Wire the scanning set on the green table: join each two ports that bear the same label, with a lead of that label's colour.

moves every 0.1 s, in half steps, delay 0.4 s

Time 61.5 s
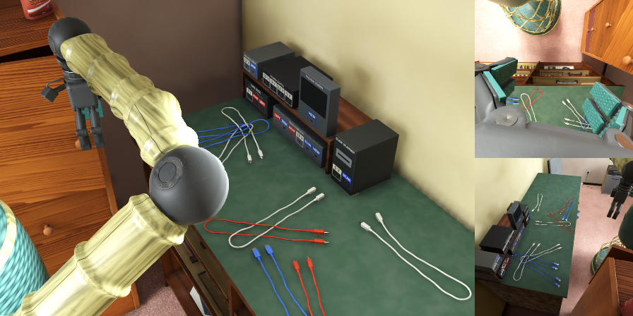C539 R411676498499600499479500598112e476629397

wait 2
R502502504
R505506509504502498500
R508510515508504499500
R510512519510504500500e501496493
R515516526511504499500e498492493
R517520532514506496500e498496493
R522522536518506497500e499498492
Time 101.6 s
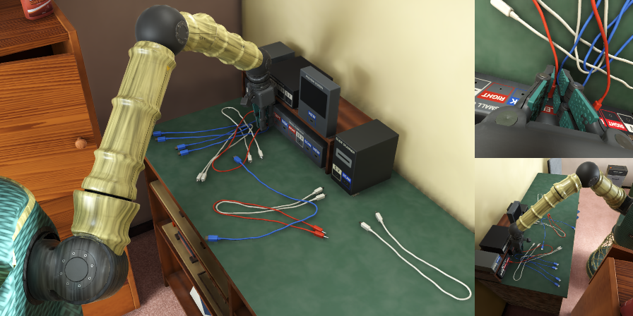C539 R515749609512599506452501588010e454627521

hold
hold
hold
R500496500501500498500
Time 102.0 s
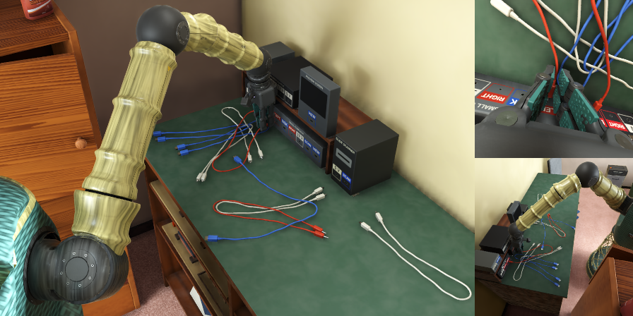C539 R515750609512599506452500588010e454627521

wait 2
R503496503
R506496505
R511496506
R514498509
R515496510
R511496506
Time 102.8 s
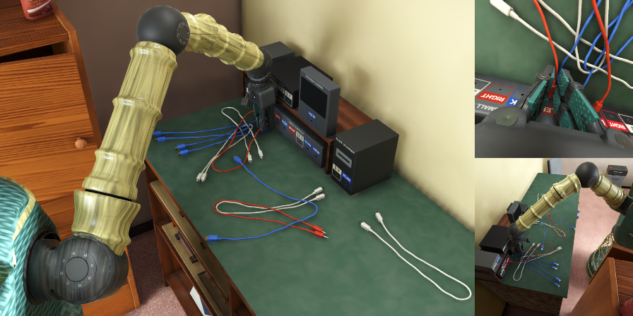C539 R515750609511599506452501588010e454627521

R512496507
R514496509
R500500500500500500500
R496498499
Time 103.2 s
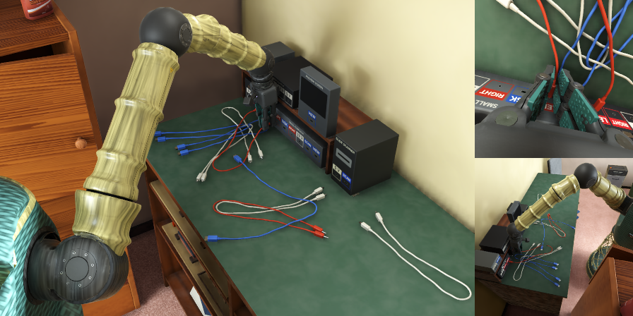C539 R517750610511599506452501588010e455628521

hold
hold
R498498499499500504500
hold
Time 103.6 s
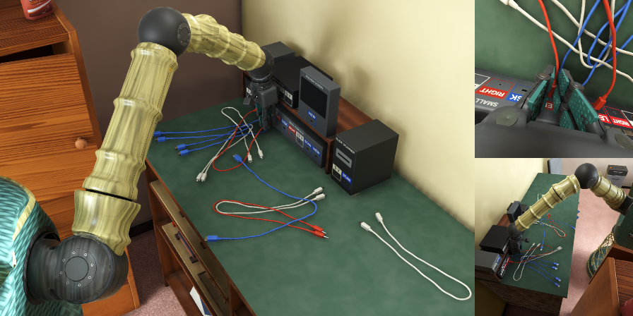C539 R518750611513599506452501588010e454628522

hold
R500498500499500502500
hold
hold
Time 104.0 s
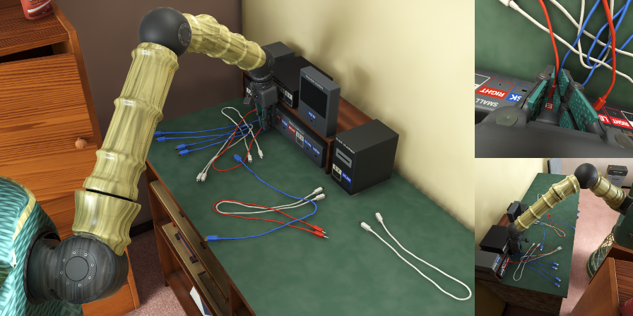C539 R518750611512599506452501588010e455628522

hold
R500498500500500500510
R500500500501500498506
hold
hold
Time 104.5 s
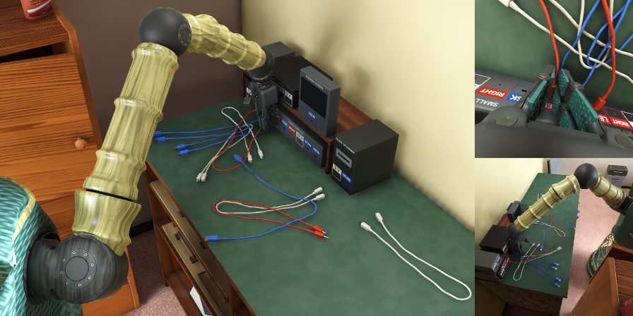C539 R517750611512599506452501588010e455628522

hold
R494502498502498501500
R491506495502498501484
R493504496
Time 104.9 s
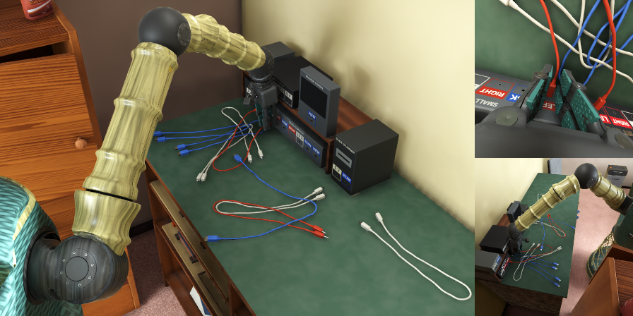C539 R518750611513599506452501588016e454628522

R494502498
hold
hold
hold
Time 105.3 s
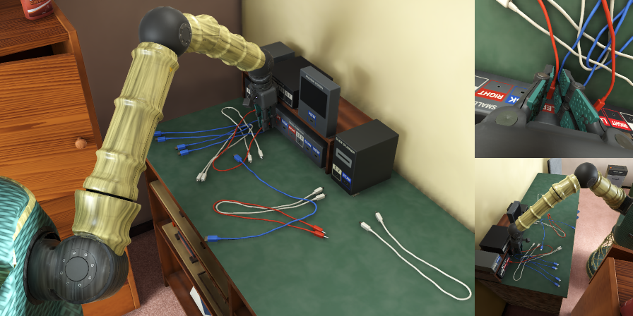C539 R517750610512599507451500587011e455628521

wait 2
R496502499
R500502500
R503502503
R508502506
R511502506
R514502509
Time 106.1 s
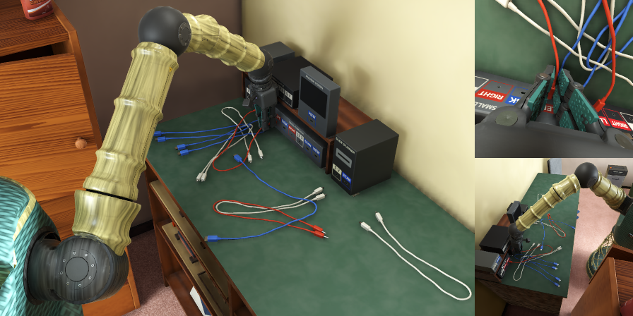C539 R517751610512599507451500587010e455628521

hold
R502502501500500500500
hold
hold
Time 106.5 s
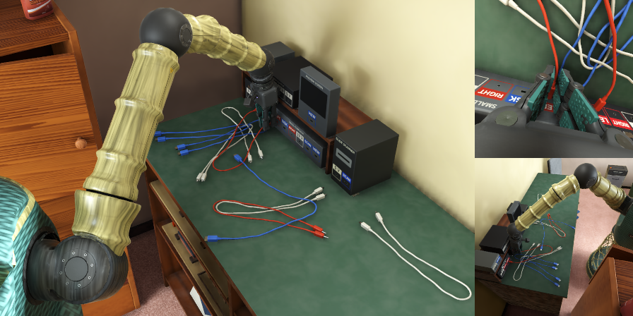C539 R518750611512599507451500587010e455628521

hold
hold
hold
R500500500
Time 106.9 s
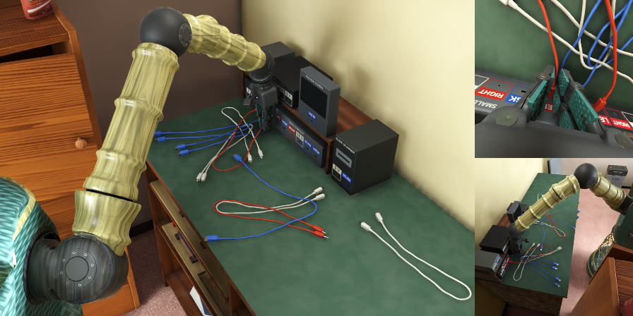C539 R518750611512599507452500587010e455628522

hold
hold
hold
hold
hold
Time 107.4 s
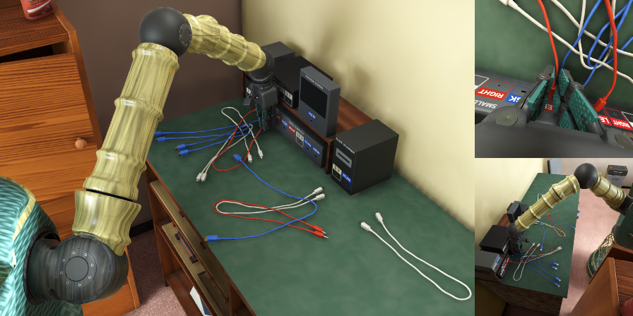C539 R518750611512599507452500587010e455628522

hold
hold
hold
R500500500500500500512
hold
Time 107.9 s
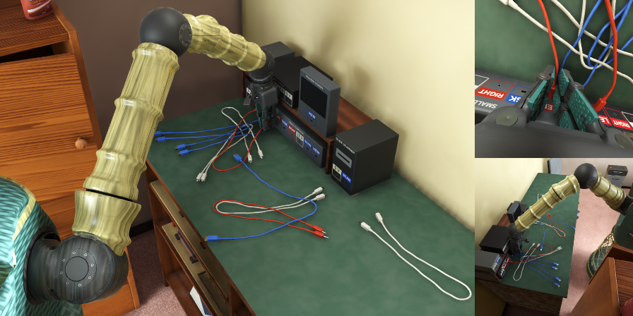C539 R518750611512599507452500587010e455628521

hold
hold
R496494499
R487476494502500501500
R477464486502510501500
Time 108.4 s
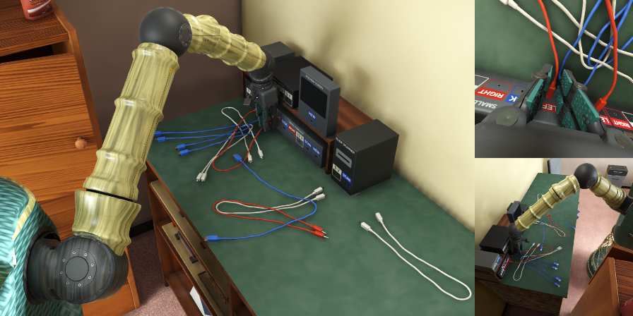C539 R518751611512599507452500588023e455628522

R471466481500534500500
R470476483499556502505
R474484481499566502500
R481492476499568502511
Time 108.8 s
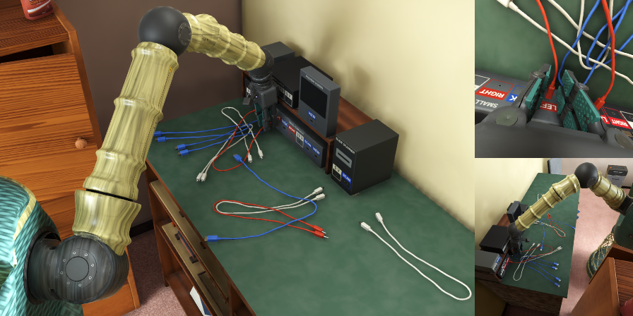C539 R517749610512599507452500588022e454626520

R486494476499570502500
R489496475499570502508
R493500474499568502500
R495504472499568502509
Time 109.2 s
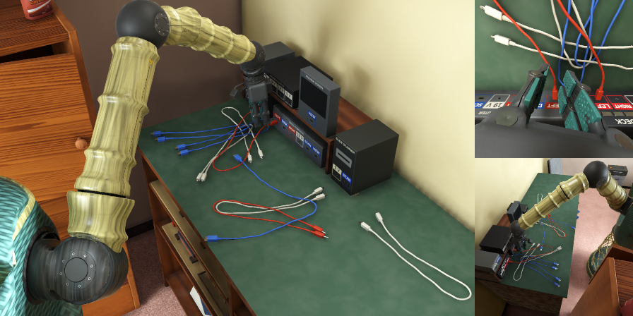C539 R510743605513599502494499600031e438623522

R496506473499568502500
R499504473499568502509
R497504472499568502500
R497506469500568500505
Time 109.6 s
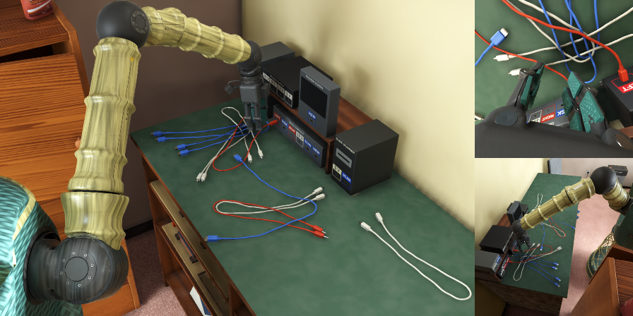C539 R508742601512599496539499592043e431625525

R498508467500562500500
R499506470499552502500
R500506472499536502500
R499504476498520499500
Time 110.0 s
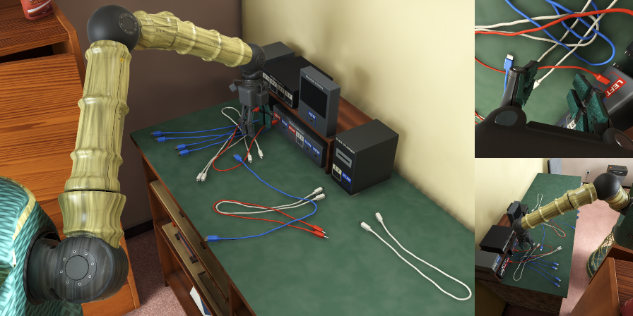C539 R508743595507599491580500559061e425629528

R497502487498508499500
R498500496500502500500
hold
hold
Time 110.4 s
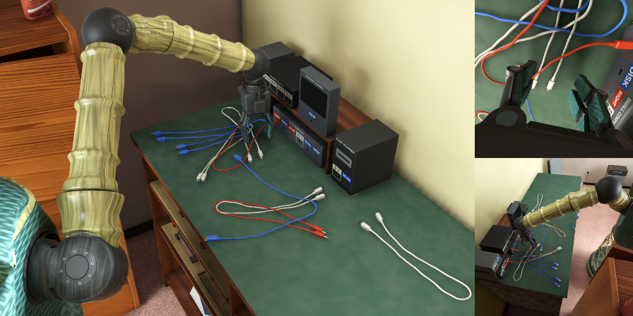C539 R508745588502599489597500524066e421631530

R504514498519500503460
R508532496536500507460
R508536494533498507460
R505536497522498505500
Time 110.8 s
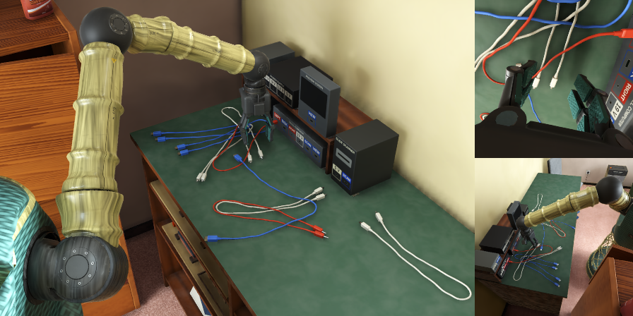C539 R507745586502599489598500520066e421630530

R499528502510500503500
R500516500504500501480
R498506499
R498502499500500500500
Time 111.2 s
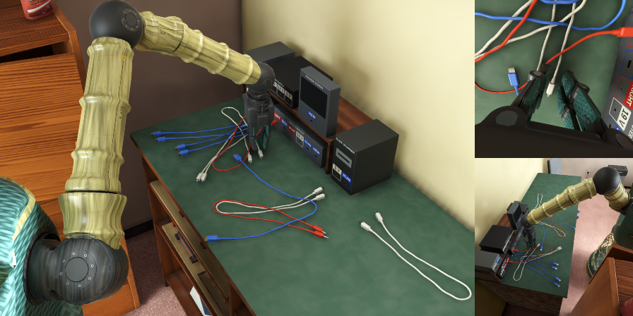C539 R509751585499600507598500520019e430624524

hold
hold
hold
R498478506500494500500
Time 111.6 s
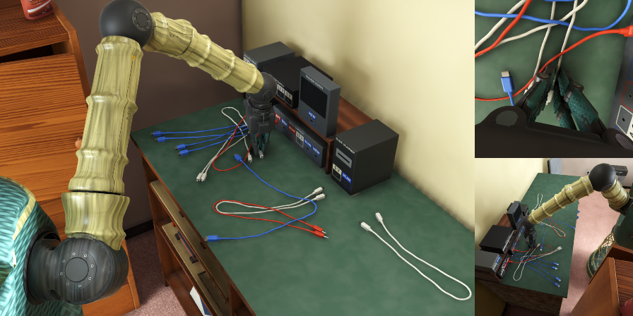C539 R509755585497599512598500520010e434623523

R495454512498484499500
R488434521498462499500
R483428530496442499500
R482434537497432497500e507484485
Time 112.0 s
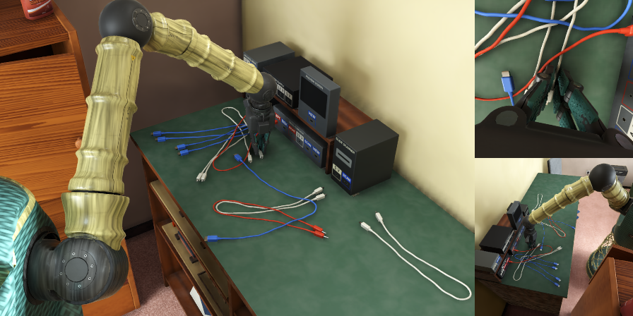C539 R509755585497599512598500520010e434623523

R481446542497428497500
R479454545497428497500
R479456545498428496500
R477460543498428496500
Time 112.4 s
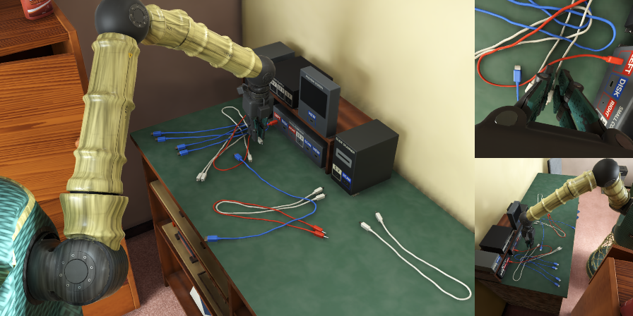C539 R506740591495600508585500552010e434618518

R477460543498428496500
R477460546500428497500
R479460547501428496500
R483460551501430496500
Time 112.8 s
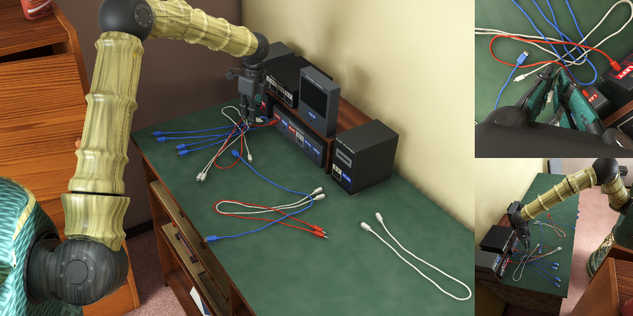C539 R502732600495600503551500586010e436617517

R491466555503436497500
R512486551503444497500
R531506541503456497500
R537514531501474498500
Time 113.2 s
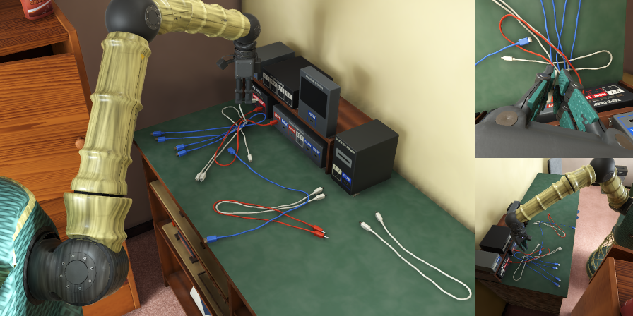C539 R497722611498600499490500599010e441618517

R533512520
R518506510
hold
hold
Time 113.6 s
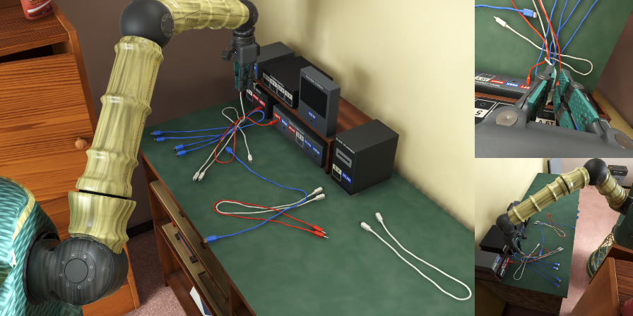C539 R501720622500600499453500588010e449625521

hold
hold
hold
hold
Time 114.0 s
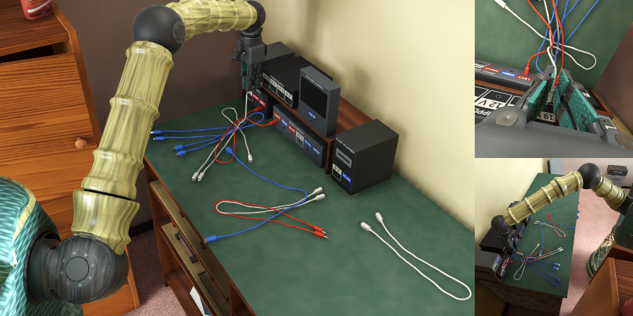C539 R504721624500600500452500587010e451627522

hold
R502500501
R505500504
R507500504
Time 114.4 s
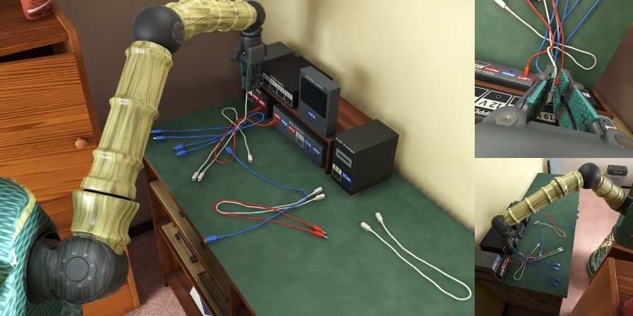C539 R504721624500600500452500588010e451627522

R507500504
R509498505
R508498506
R506498505
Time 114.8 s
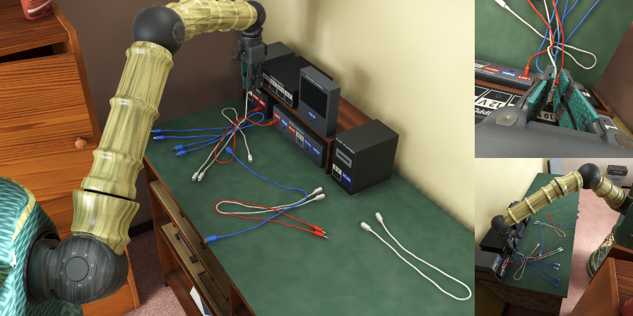C539 R505721624500600500452500588010e452627522

R507498504
R509498505
R512498507
R514498509
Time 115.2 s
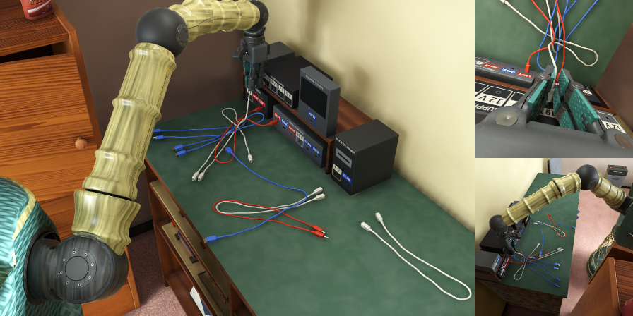C539 R507721625500600499452500588010e453629523

R515498507
R500500500500500500500
R500500500501500498500
hold
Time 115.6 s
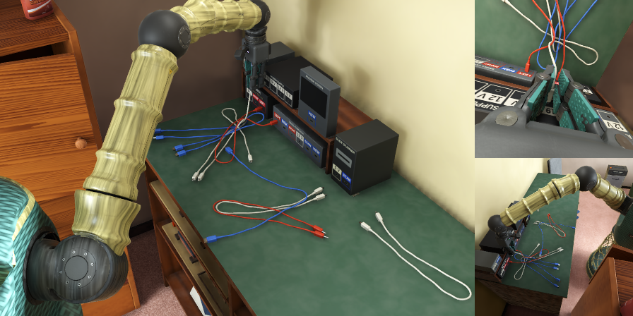C539 R508721626499600499452501588010e455631524

R500500500501500498500
hold
hold
hold
